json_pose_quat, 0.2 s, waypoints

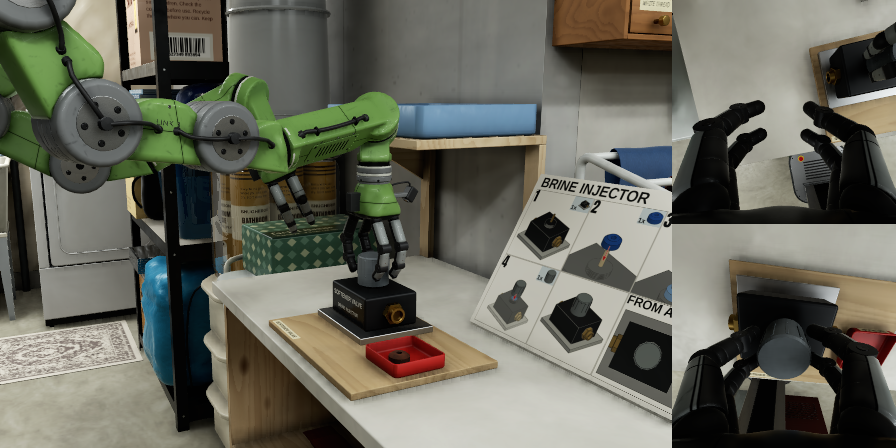R 604 -31 115, 0 0 -100, 17 -99 0, 51, tips 18 -34 147, 18 33 147, -18 34 146, -18 -34 146. L 538 158 174, 39 -4 -92, -21 -98 -5, 42, tips 19 29 146, 18 -29 146, -18 -29 146, -18 29 146. Base. Camera 108 -1000 403, 40 90 -19, 91 -40 -1
{"right": {"position": [0.604, -0.031, 0.115], "rotation": [0.002, -0.996, -0.086, 0.001], "gripper": 0.051, "thumb": [0.018, -0.034, 0.147], "index": [0.018, 0.033, 0.147], "middle": [-0.018, 0.034, 0.146], "ring": [-0.018, -0.034, 0.146]}, "left": {"position": [0.538, 0.158, 0.174], "rotation": [0.003, -0.974, 0.106, -0.198], "gripper": 0.042, "thumb": [0.019, 0.029, 0.146], "index": [0.018, -0.029, 0.146], "middle": [-0.018, -0.029, 0.146], "ring": [-0.018, 0.029, 0.146]}, "base": [0.000, 0.000, 0.000]}

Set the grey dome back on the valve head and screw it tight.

{"right": {"position": [0.604, -0.030, 0.116], "rotation": [0.002, -0.996, -0.085, 0.001]}, "left": {"position": [0.538, 0.158, 0.175]}}
